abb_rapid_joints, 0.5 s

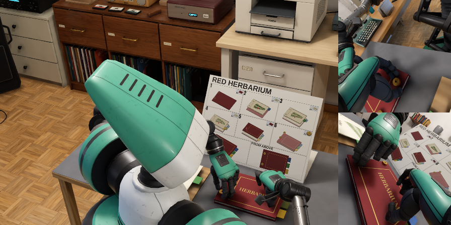R joints 49 21 -56 89 70 -46 -31, 503 100 26, 10 32 -94, 28 90 34, 30, tips 16 16 107, 16 78 108, 6 44 74, -10 40 66, -21 39 60. L joints 58 68 -65 110 105 -64 -66, 400 189 34, 1 0 -100, 11 99 0, 31, tips 15 -24 125, 23 -70 125, 6 -70 126, -10 -40 65, -22 -39 58. Torso joints 236. Base. Camera -330 -687 1131, 44 70 -56, 82 -57 -7
T_ROB_R: MoveAbsJ [48.7,20.9,-56.0,89.0,70.3,-45.7,-31.0], vmax, fine, tool0;
T_ROB_R: g_MoveTo 29.7;
T_ROB_R: Set_thumb [15.7,16.0,106.8];
T_ROB_R: Set_index [15.9,77.8,107.6];
T_ROB_R: Set_middle [6.2,43.6,74.0];
T_ROB_R: Set_ring [-9.7,40.4,66.3];
T_ROB_R: Set_little [-21.3,39.0,59.7];
T_ROB_L: MoveAbsJ [57.8,67.6,-65.2,110.4,105.4,-64.3,-65.6], vmax, fine, tool0;
T_ROB_L: g_MoveTo 30.7;
T_ROB_L: Set_thumb [14.9,-24.0,124.6];
T_ROB_L: Set_index [23.3,-69.6,125.2];
T_ROB_L: Set_middle [6.5,-69.9,125.6];
T_ROB_L: Set_ring [-9.7,-40.3,65.0];
T_ROB_L: Set_little [-21.6,-39.3,58.5];
Set_torso [236.3];
Set_base [0.0,0.0,0.0];

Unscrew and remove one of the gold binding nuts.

T_ROB_R: MoveAbsJ [48.0,20.9,-56.0,88.4,71.1,-44.9,-32.3], vmax, fine, tool0;
T_ROB_R: g_MoveTo 29.8;
T_ROB_R: Set_thumb [16.3,15.9,106.9];
T_ROB_R: Set_index [15.8,78.0,107.6];
T_ROB_R: Set_middle [6.2,44.2,74.6];
T_ROB_R: Set_ring [-9.7,40.4,66.4];
T_ROB_R: Set_little [-20.9,39.0,59.0];
T_ROB_L: MoveAbsJ [67.6,46.5,-70.5,92.6,103.2,-103.6,-113.2], vmax, fine, tool0;
T_ROB_L: g_MoveTo 30.3;
T_ROB_L: Set_thumb [15.0,-24.1,124.7];
T_ROB_L: Set_index [23.3,-69.0,125.2];
T_ROB_L: Set_middle [6.4,-69.8,125.7];
T_ROB_L: Set_ring [-9.8,-40.5,65.8];
T_ROB_L: Set_little [-21.4,-39.3,58.6];
Set_base [0.1,-0.1,0.0];
